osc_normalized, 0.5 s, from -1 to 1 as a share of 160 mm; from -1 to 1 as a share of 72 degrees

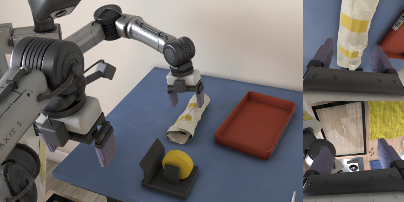R 203 -284 302, 12 17 -98, 80 -60 0, 94. L 539 131 85, 14 -11 -98, 78 -60 18, 78. Base. Camera 226 -755 669, 18 83 -53, 97 -23 -3

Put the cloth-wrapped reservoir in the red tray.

[0.000, 0.000, 0.000, 0.000, 0.000, 0.000, -1.00, 0.034, -0.026, -0.283, 0.000, -0.001, -0.007, -0.67, 0.000, 0.000, 0.000]
